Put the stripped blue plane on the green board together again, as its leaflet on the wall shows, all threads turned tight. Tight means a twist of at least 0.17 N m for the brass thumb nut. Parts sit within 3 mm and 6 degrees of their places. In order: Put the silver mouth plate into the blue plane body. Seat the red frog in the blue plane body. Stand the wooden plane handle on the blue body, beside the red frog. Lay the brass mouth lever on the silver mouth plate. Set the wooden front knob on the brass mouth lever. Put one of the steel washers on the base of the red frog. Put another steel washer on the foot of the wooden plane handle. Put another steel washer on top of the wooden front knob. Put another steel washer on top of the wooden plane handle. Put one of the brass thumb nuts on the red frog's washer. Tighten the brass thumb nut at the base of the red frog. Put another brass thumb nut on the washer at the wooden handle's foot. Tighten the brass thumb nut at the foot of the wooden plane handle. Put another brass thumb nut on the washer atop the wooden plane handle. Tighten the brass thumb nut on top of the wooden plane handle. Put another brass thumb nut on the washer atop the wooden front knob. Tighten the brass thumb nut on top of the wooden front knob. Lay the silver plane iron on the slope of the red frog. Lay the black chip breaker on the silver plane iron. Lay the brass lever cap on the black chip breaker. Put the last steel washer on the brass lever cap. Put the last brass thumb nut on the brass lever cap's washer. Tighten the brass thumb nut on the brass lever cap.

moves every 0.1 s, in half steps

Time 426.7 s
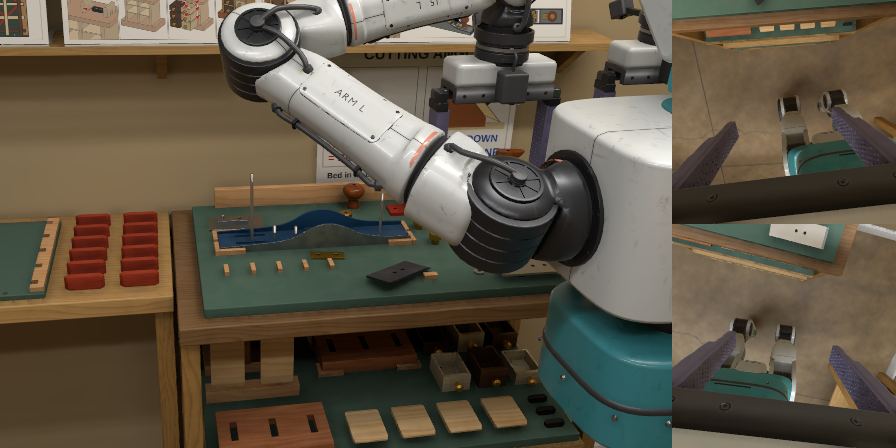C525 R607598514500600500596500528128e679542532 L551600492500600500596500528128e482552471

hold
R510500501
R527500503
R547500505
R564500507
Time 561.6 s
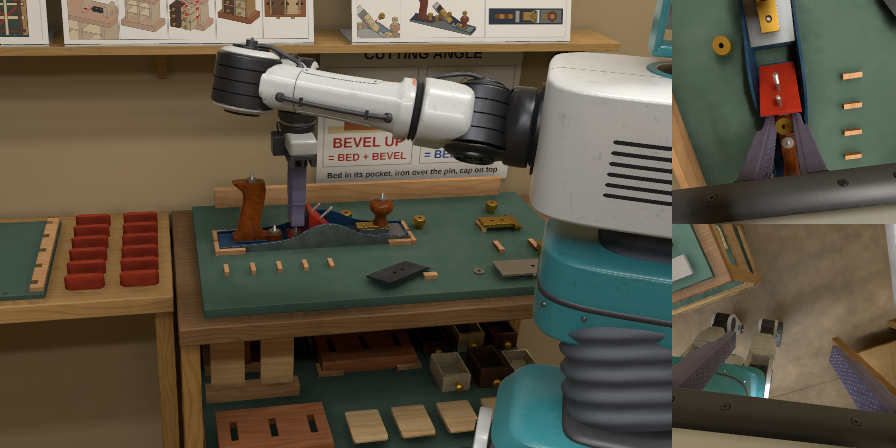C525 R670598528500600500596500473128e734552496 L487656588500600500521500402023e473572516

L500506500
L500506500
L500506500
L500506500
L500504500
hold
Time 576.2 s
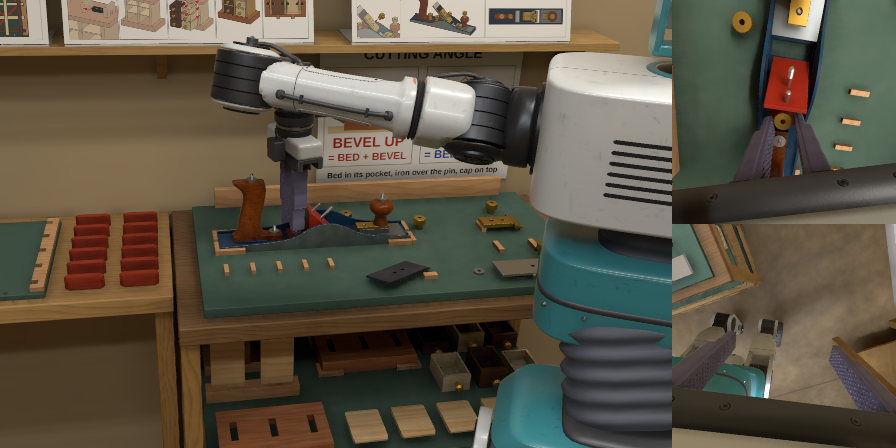C525 R670598528500600500596500473128e734552496 L486657587500600500538500408023e473571516

L498500508500616500500
L500500507500616500500
L501500506500600500505
L501500502500518500500
L498500497500430500500
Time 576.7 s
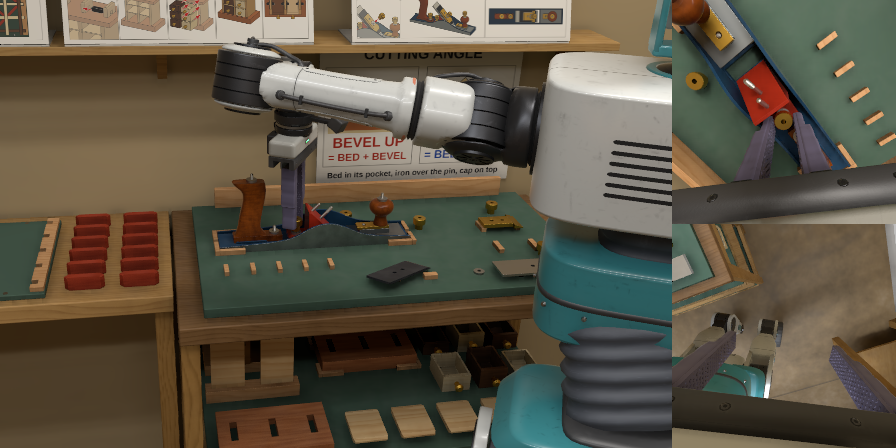C525 R670598528500600500596500473128e734552496 L486657588500600500480500402028e473571517

L499500494500390500500e499502494
L500500493500384500500
L503500494500384500500
L503500494500398500489
L502500499500482500500
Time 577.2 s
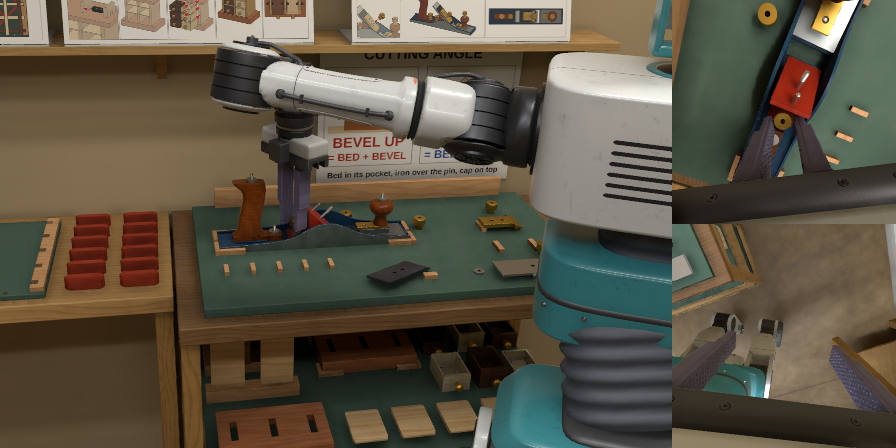C525 R670598528500600500596500473128e734552496 L486657587500600500569500427028e473570515

L498500504500572500500
L497502506500610500500
L500502507500616500500
L500502507500616500500
L501502506500600500504
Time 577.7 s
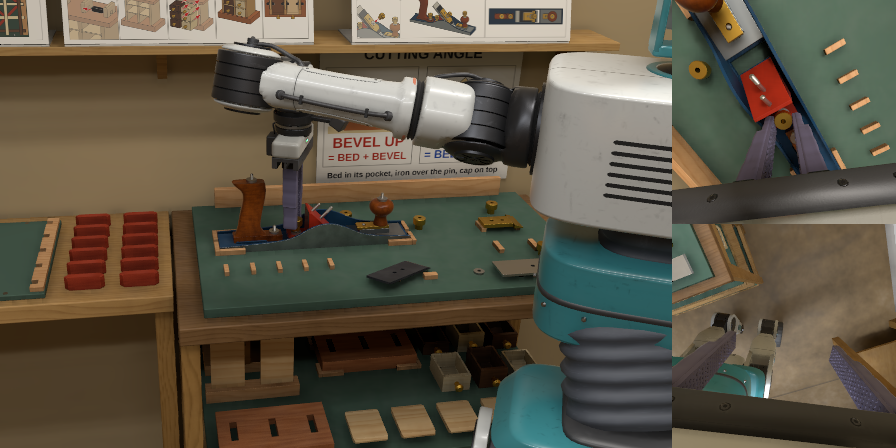C525 R670598528500600500596500473128e734552496 L486657588501600499474500403023e473571517

L501502502500518500500
L500502496500430500500e498506492
L499500494501390502500
L500498496501382502500
L503500494500382500500
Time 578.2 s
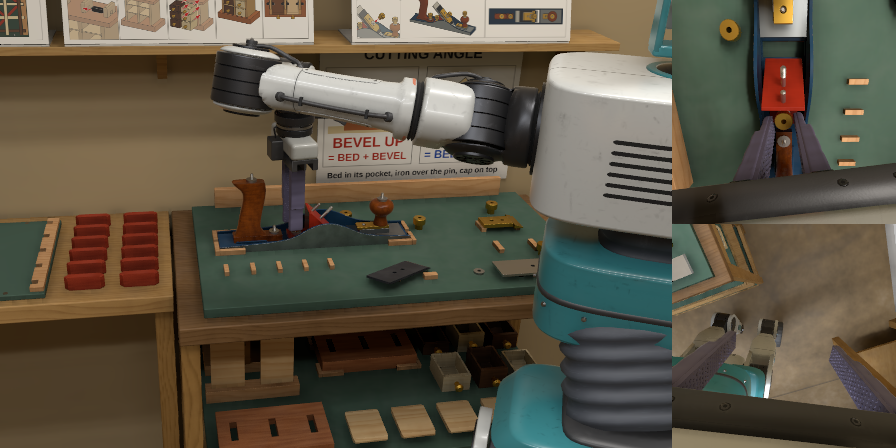C525 R670598528500600500596500473128e734552496 L486658587500600500545500411027e473572516

L503500494500400500490
L499500498500482500500
L498500504499570498500
L499500505499610498500
L500500507500618500500
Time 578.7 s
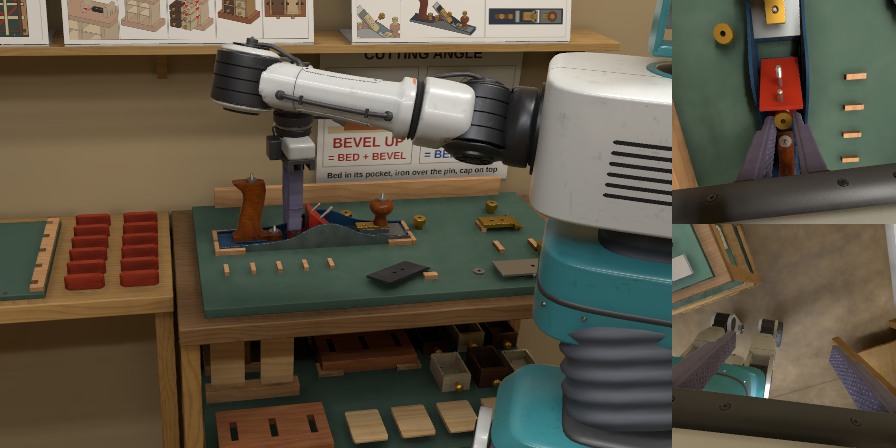C525 R670598528500600500596500473128e734552496 L486658588500600500517500401023e473571516

L501500506500618500500
L501500506500600500504
L501500502500518500500
L500500496500430500500
L501500495500390500500
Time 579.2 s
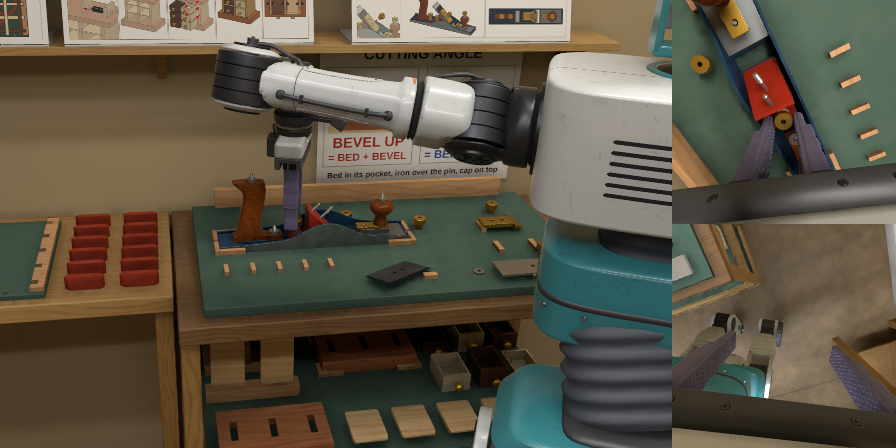C525 R670598528500600500596500473128e734552496 L486658588500600500501500400027e473571517

L500500493500382500500e499502494
L500500493500382500500
L501500495500400500490
L502500499500484500500
L500500504500570500500
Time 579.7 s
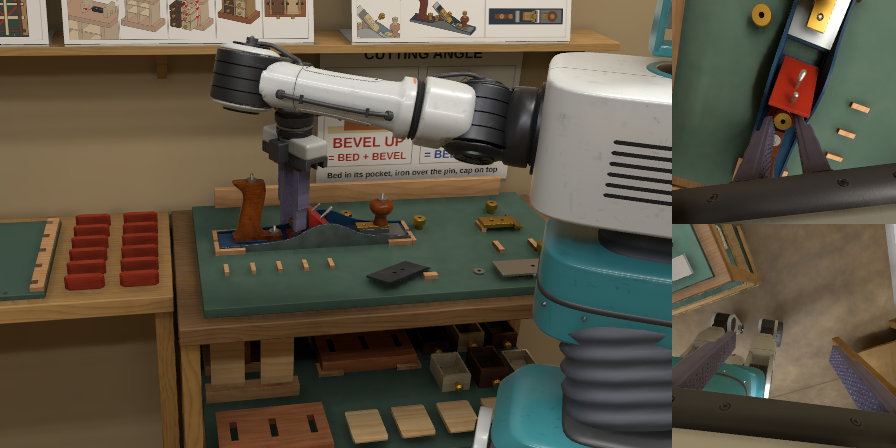C525 R670598528500600500596500473128e734552496 L486658587500600500557500418024e473571515

L497502506500608500500
L499502505500616500500
L500502507500618500500
L501502506500600500505
L499502503500518500500
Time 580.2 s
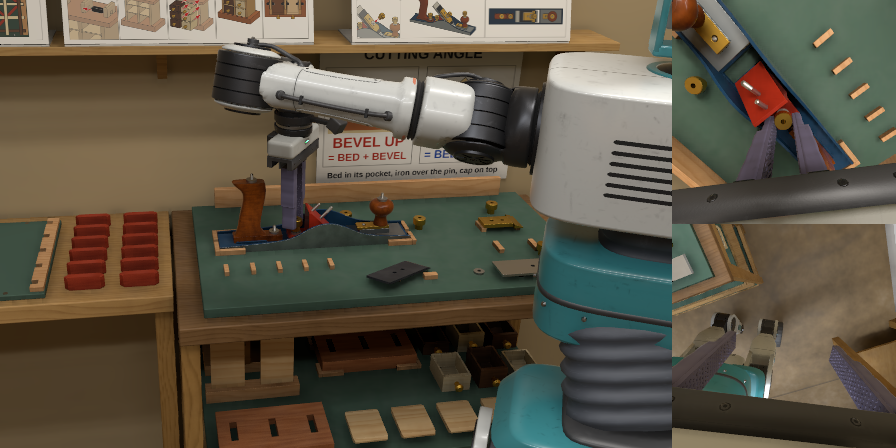C525 R670598528500600500596500473128e734552496 L486658588500600499466500406023e473571517

L498502497500430500500
L499502494500390500500e499502494
L500500493500382500500
L503498494500382500500
L504500495498400501489
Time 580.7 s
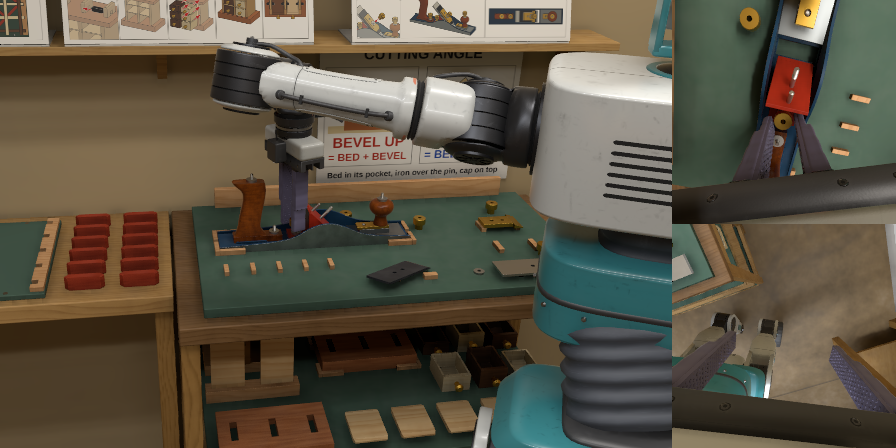C525 R670598528500600500596500473128e734552496 L486658587500600500562500422028e473571516

L500500500500482500500
L498500504500570500500
L496500505500610500500
L500500507500616500500
L500500507500616500500
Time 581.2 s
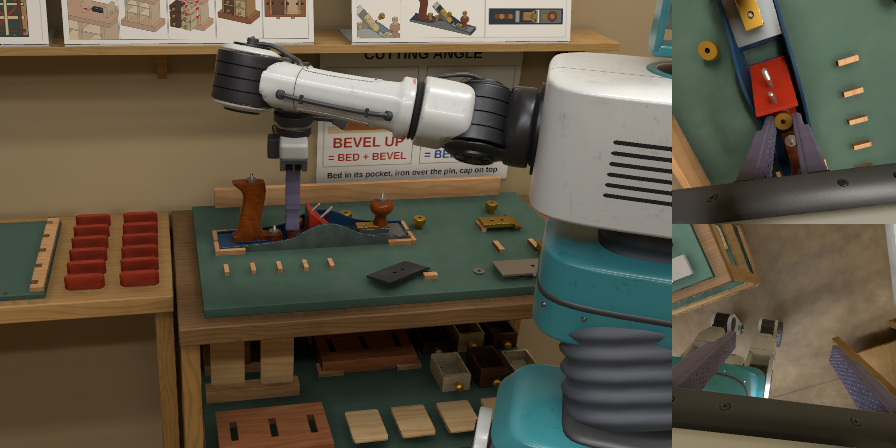C525 R670598528500600500596500473128e734552496 L486658588500600500495500400023e473571517

L501500506500600500504
L501500502500518500500
L500500496500430500500e498506492
L499500494500390500500
L501500495500384500500
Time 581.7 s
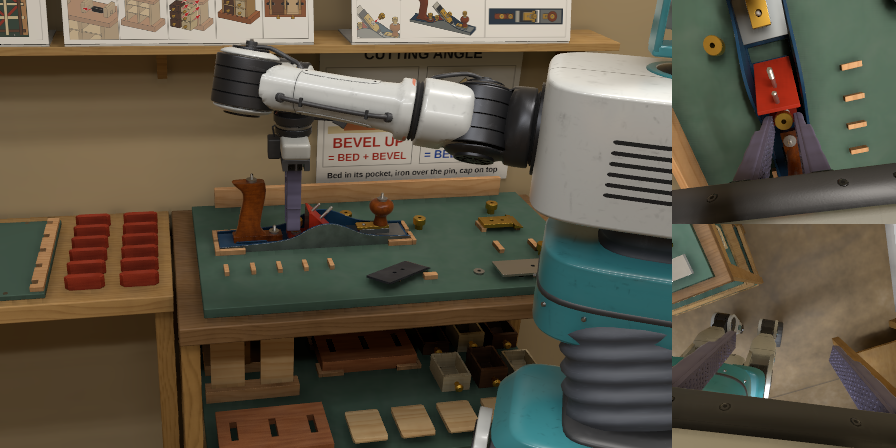C525 R670598528500600500596500473128e734552496 L486658588501600500524500403027e473572516

L503502494500384500500
L503500494500392500500
L502500496500432500500
hold
L500500500
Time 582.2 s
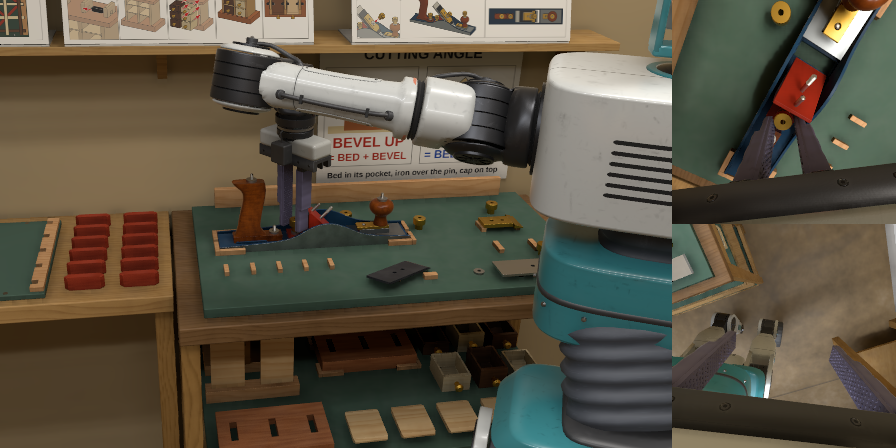C525 R670598528500600500596500473128e734552496 L486658587500600500577500436027e473571515

hold
L498500501500508500490
L497498502500548500500
L498498504500594500500
L497498506500614500500
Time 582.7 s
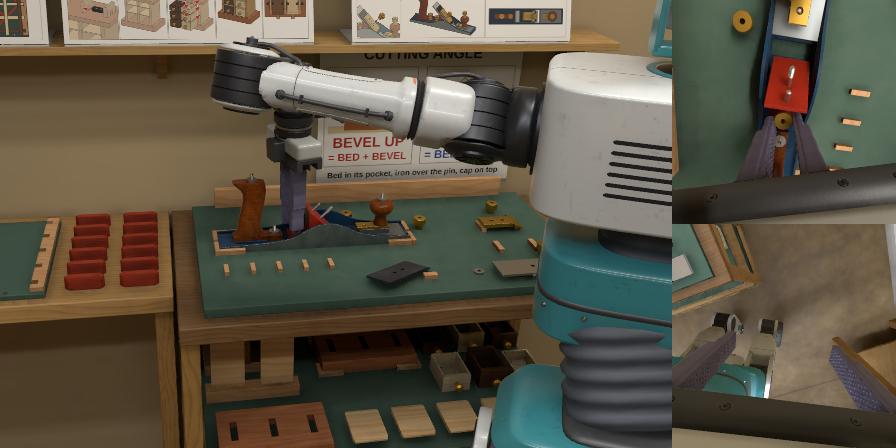C525 R670598528500600500596500473128e734552496 L486658587501600500538500408023e473571515

L500500507500616500500
L500500507500616500500
L501500506500600500504
L501500502500518500500
L500500496500430500500
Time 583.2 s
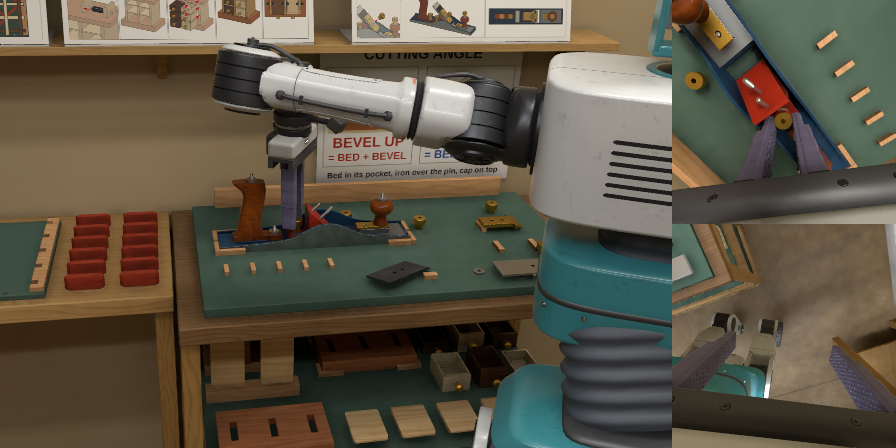C525 R670598528500600500596500473128e734552496 L486658588501600499480500402023e473571517

L500500496501390502500e499502494
L500500493500384500500
L503500494500384500500
L503500494498398501490
L500500500500482500500
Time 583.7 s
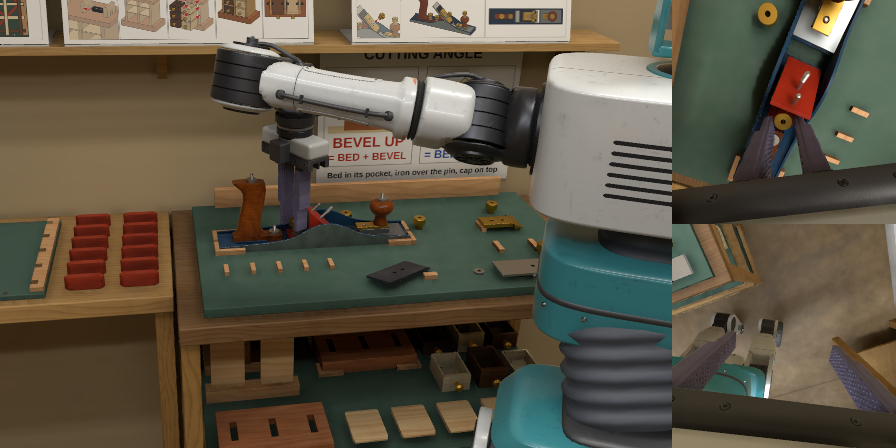C525 R670598528500600500596500473128e734552496 L486658587500600500569500427027e473571516

L498500504500572500500
L496500505500610500500
L499500505500616500500
L500500507500616500500
L500500507500600500504
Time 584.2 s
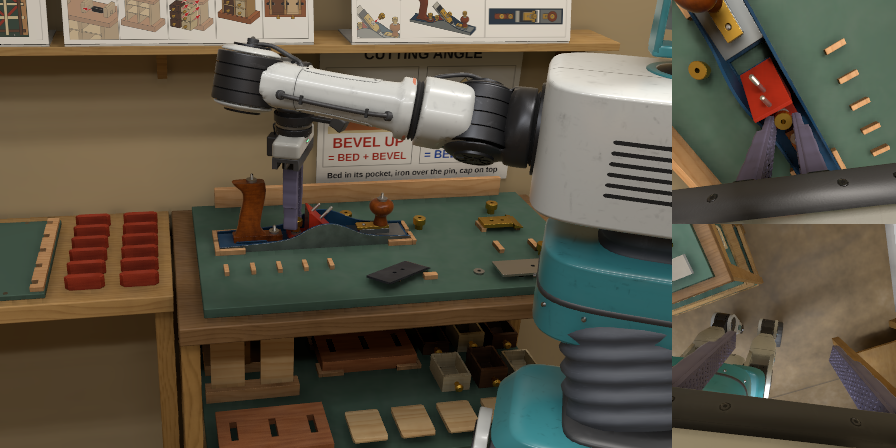C525 R670598528500600500596500473128e734552496 L486658588500600499474500403023e473571517

L499500503500518500500
L498500497500428500500e498506492
L499500494500388500500
L501500495500382500500
L503500494500384500500
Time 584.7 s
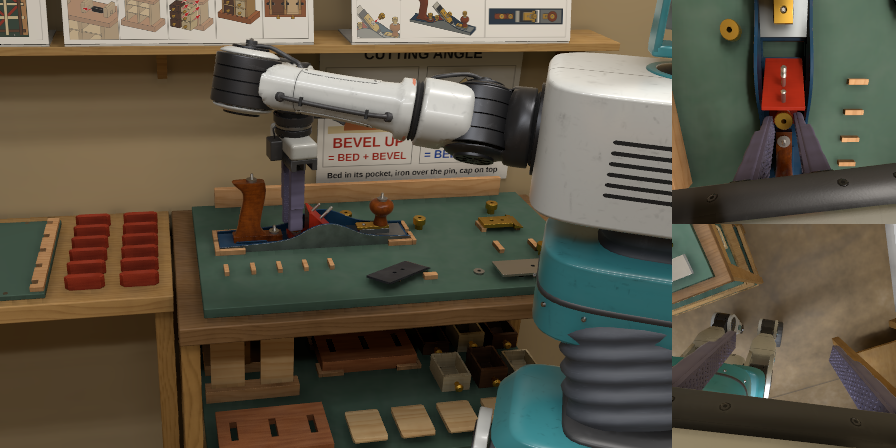C525 R670598528500600500596500473128e734552496 L486658587501600500545500411027e473572516

L503500494500400500490
L502500499498482501500
L498500504498570501500
L497502506500610500500
L497502506500616500500
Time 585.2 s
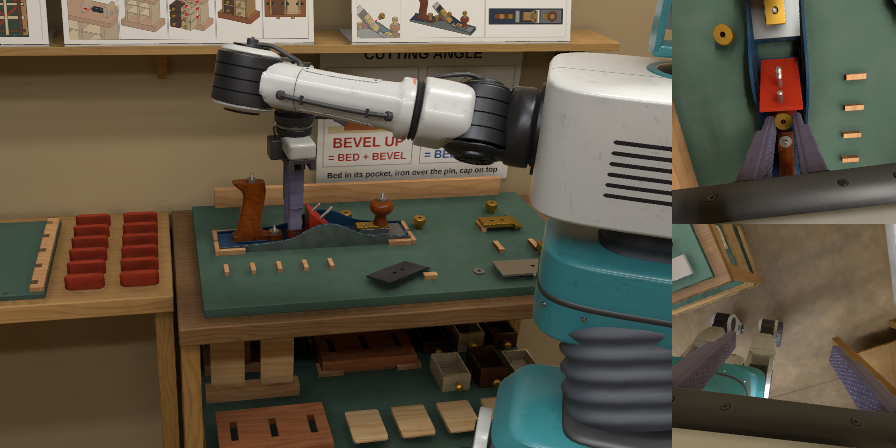C525 R670598528500600500596500473128e734552496 L486658588500600500517500401023e473571516

L500502507500616500500
L500502507500600500504
L499502503500518500500
L498502497500430500500
L499502494500390500500
